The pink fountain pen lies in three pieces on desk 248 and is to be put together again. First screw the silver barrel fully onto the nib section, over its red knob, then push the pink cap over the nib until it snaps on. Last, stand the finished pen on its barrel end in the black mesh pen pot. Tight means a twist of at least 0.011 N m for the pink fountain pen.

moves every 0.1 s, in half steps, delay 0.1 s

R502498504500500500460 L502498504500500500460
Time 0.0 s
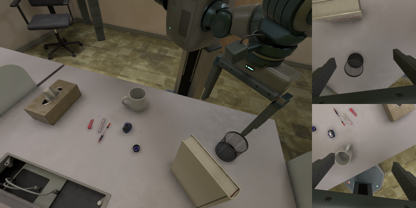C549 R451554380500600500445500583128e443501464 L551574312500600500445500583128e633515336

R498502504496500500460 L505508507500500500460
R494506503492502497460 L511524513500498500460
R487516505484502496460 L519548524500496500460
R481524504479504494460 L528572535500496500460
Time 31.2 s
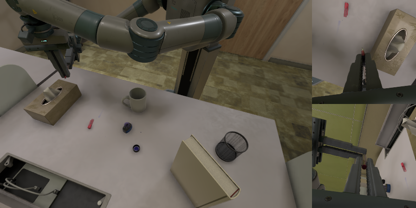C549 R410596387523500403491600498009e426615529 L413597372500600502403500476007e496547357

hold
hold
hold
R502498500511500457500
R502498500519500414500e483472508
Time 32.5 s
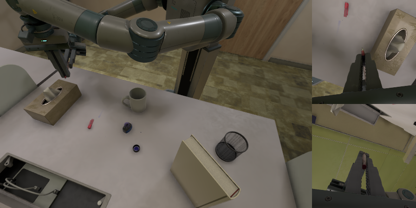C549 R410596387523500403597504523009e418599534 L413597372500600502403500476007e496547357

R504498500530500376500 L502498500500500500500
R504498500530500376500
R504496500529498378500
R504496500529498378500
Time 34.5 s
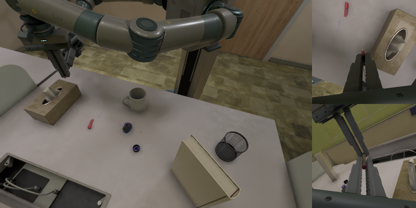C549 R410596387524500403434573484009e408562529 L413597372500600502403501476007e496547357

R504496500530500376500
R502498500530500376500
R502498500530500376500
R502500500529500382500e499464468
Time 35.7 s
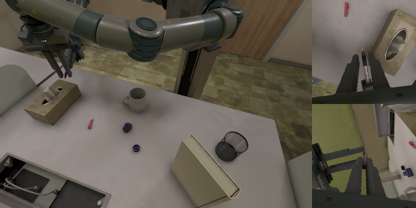C549 R410596387524500403539591510009e408551523 L413597372500600502403500476025e496547357

hold
hold
hold
L504500496
L508498483
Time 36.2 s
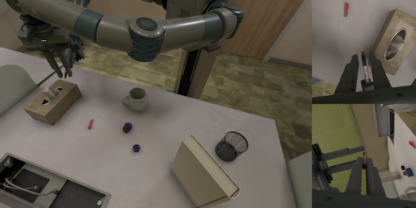C549 R410596387524500403539591510009e408550523 L413597372500600502403500476025e496547357

L514498463
L523500434502502500500
L530510411504504500500
L538536410510510501500
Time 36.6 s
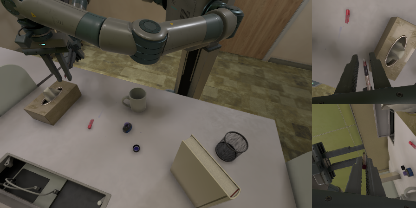C549 R410596387524500403539591510009e408550523 L416598362500600503403500477025e500548352

L543564422516516502500
L545586438522520502500
L544594448524522503500
L543596454524522503500
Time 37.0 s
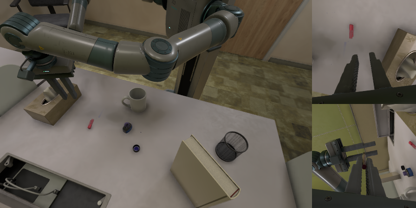C549 R410596387524500403539591510009e408550523 L423612349500599515401501489025e508558343

L543596456524522503500e526560481
L543592458524520503500e517552488
L541584460522518502500
L531564471516514502500
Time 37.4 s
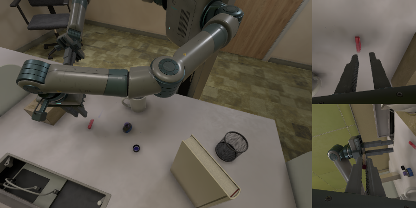C549 R410596387524500403539591510009e408551523 L430627342501596528400501500025e513566340

L520540482510510501500
L511520491504506500500
L506506499
hold
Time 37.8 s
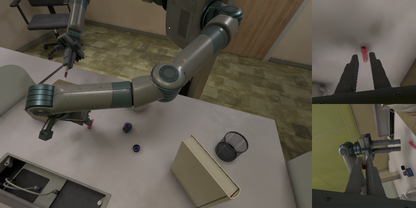C549 R410596387524500403539591510009e408551523 L433635339502594534400500507025e514571340

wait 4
L502496502
hold
hold
hold
L503506508
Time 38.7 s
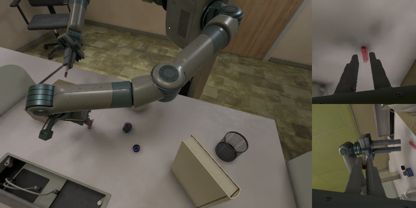C549 R410596387524500403539591510009e408551523 L433635339502594534400500507025e514571340

L503518512
L504532519
L504540519
L504540515500498500500
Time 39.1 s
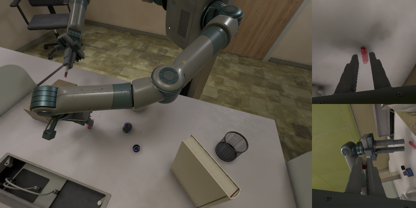C549 R410596387524500403539591510009e408551523 L433640342503594534400500507025e514575340

L503532508
L504520502
L502510500
L502504502
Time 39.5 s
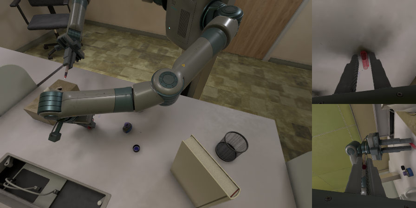C549 R410596387524500403539591510009e408551523 L433645342502594534400500506025e515577340

L502502502
hold
hold
hold
L504498502500500500475
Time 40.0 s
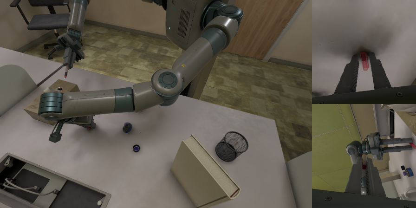C549 R410596387524500403539591510009e408551523 L433645342502594534400500506025e514578341

hold
hold
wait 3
L502480500
L502460500
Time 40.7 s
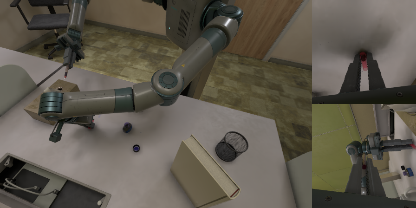C549 R410596387524500403539591510009e408551523 L433645342502594534400501506014e515578341

L498426502500498500500
L492402503500494500500e490448501
L481386504500486500500e483434504
L471382505500480500500
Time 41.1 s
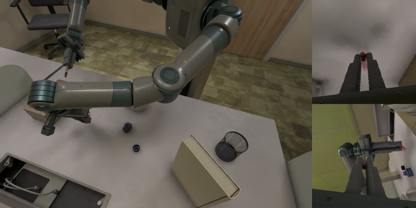C549 R410596387524500403539591510009e408551523 L432632343501594534400500503014e514572339

L463384506502476500500
L461384508500474500500
L460388512500474500500
L462396516500474500500
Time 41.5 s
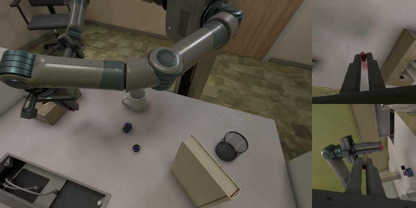C549 R410596387524500403539591510009e408551523 L424608344496594534401501486014e509557343

L468420531500480502500
L475448546500488502500
L482474552500494500500
L488488551500498500500
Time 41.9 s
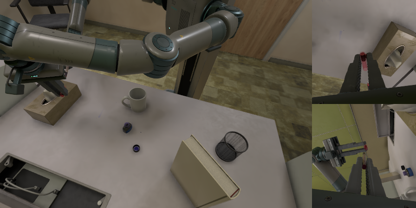C549 R410596387524500403539591510009e408551523 L418597350492594533403500477014e505552346

L494496540
L497498528
L500498514
hold
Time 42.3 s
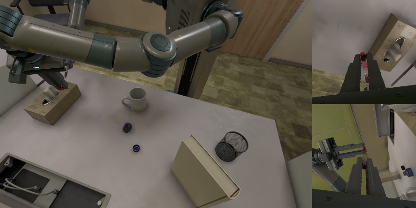C549 R410596387524500403539591510009e408551523 L417597356492594533403500476014e505552347

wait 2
L503498506
L503496512
L502496520
L499496524e489492509
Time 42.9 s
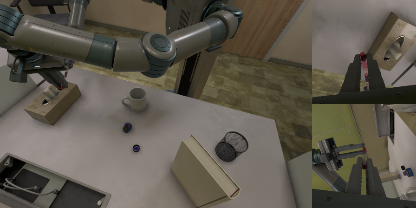C549 R410596387524500403539591510009e408551523 L417597357492594533403500477014e504553347

L497498526e489494511
L497496526
L500498522
L500498516
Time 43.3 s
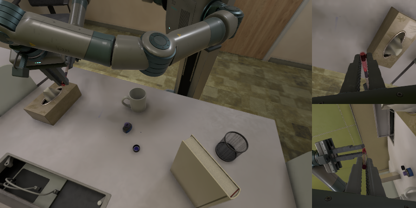C549 R410596387524500403539591510009e408551523 L416597361492594533403500477014e504552347

hold
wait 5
L504498498
hold
hold
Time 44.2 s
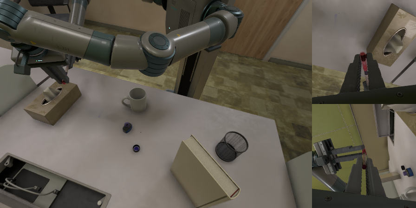C549 R410596387524500403539591510009e408551523 L415597363492594533403500477014e504552348

hold
L501498508
L500498514
L500498522
L497498524
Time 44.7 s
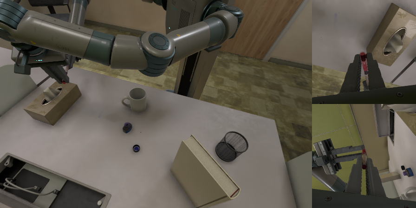C549 R410596387524500403539591510009e408551523 L415597364492594533403500477014e503552348

L497498524
L497498524
L497498524
L497498528
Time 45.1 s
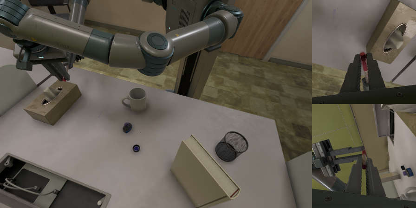C549 R410596387524500403539591510009e408551524 L414597368492594532403500476014e503553349

L497498528
L499498528
hold
hold
